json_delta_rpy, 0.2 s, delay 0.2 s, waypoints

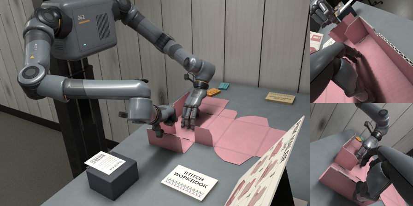R 552 -128 84, -1 32 -95, -4 95 32, 23, tips 18 20 106, 27 76 109, 6 44 75, -13 40 67. L 544 78 17, 1 -2 -100, -4 100 -2, 95, tips 16 8 122, 29 -106 123, 6 -102 124, -18 -107 121. Base. Camera 1086 -878 627, -55 72 -43, 81 58 -8

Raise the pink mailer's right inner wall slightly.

{"right": {"position": {"x": -2.2, "y": 62.3, "z": 22.1}, "rotation": {"roll": -6.8, "pitch": -0.1, "yaw": -0.5}, "grip": 0.28, "thumb": {"thumb_x": 0.1, "thumb_y": -3.0, "thumb_z": 2.1}, "index": {"index_x": 0.1, "index_y": 0.0, "index_z": 0.2}, "middle": {"middle_x": 0.0, "middle_y": 0.1, "middle_z": 0.4}, "ring": {"ring_x": 0.1, "ring_y": 0.0, "ring_z": -0.1}}, "left": {"position": {"x": -3.5, "y": -2.6, "z": -20.9}, "rotation": {"roll": 2.4, "pitch": 1.9, "yaw": 0.0}, "grip": 1.00, "thumb": {"thumb_x": 3.3, "thumb_y": 0.6, "thumb_z": 0.2}, "index": {"index_x": -0.3, "index_y": -0.1, "index_z": 0.0}, "middle": {"middle_x": 0.0, "middle_y": -17.9, "middle_z": -0.9}, "ring": {"ring_x": 0.3, "ring_y": 0.0, "ring_z": 0.0}}, "base": {"forward": 0.0, "left": 0.0, "turn_left": -0.1}}
